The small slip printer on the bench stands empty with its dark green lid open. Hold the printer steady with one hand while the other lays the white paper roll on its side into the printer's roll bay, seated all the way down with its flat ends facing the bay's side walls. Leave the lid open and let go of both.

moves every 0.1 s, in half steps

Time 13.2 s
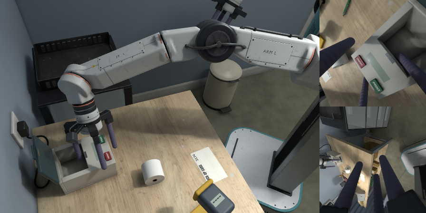C549 R560656481458584466514543589049e643591583 L460687352521587454403525503116e541604398

R500498498500500502500 L504494502500500500468
R497500492
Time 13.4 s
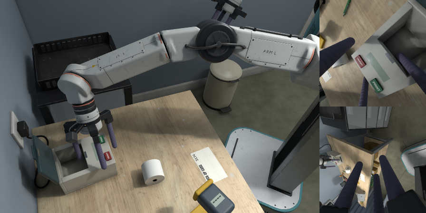C549 R560656481457584466514543589049e643591583 L460686352521586454403525503112e541604398

R493502489498498502500 L506494501
R488504485
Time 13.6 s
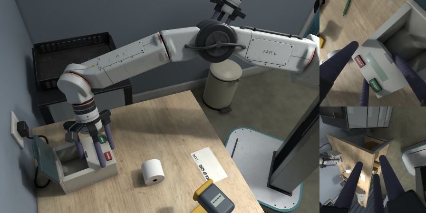C549 R558657479457584466513543589049e642591582 L460686353521587455403525503096e541604398

R486504481498498504500 L506492501
R483506476497498506500
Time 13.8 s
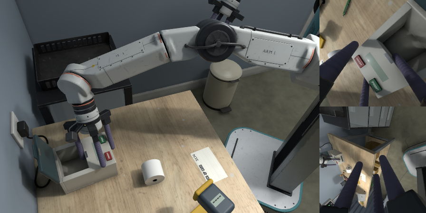C549 R556657477456583465511544589049e639592581 L460686353521587455403525503096e541604398

R481506470497498506500 L508490501
R476506466495498507500 L513488505500502500500e502498516
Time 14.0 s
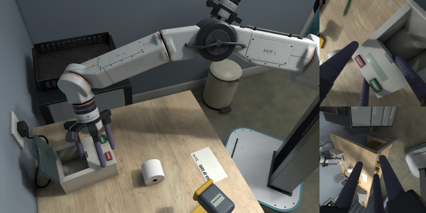C549 R553658473455581463510545589049e636592579 L460686352521587454403525504096e541603399

R472508463495498509500 L521486512e507482527
R469510461495498509500 L533484522500504500500e514462537
